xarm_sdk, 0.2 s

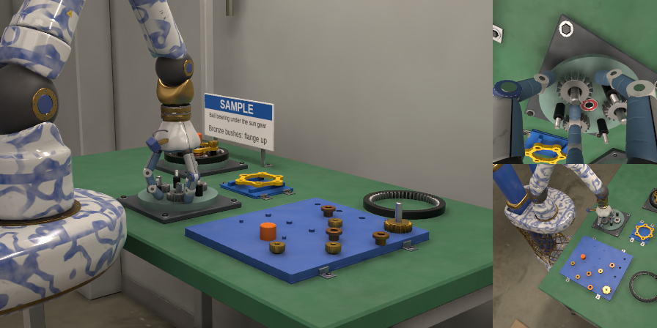R 421 115 861, 1 0 -100, 7 100 0, 58, tips 0 -36 147, 33 19 146, -32 18 147. Base. Camera -350 -1003 1223, 63 74 -22, 76 -65 0
arm.set_servo_cartesian([420.9, 115.0, 861.0, 179.8, 0.6, 175.8])
arm.set_gripper_position(349)
arm.move_thumb(0.0, -36.4, 146.8)
arm.move_index(33.2, 18.9, 146.4)
arm.move_middle(-32.0, 18.4, 147.1)
base.move(0.0, 0.0, 0.0)

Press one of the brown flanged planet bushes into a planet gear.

arm.set_servo_cartesian([422.1, 113.2, 887.8, 179.8, 0.6, 175.8])
arm.set_gripper_position(273)
arm.move_thumb(0.0, -31.4, 146.8)
arm.move_index(24.2, 13.9, 146.4)
arm.move_middle(-27.0, 15.4, 147.1)
base.move(0.0, 0.2, 0.0)
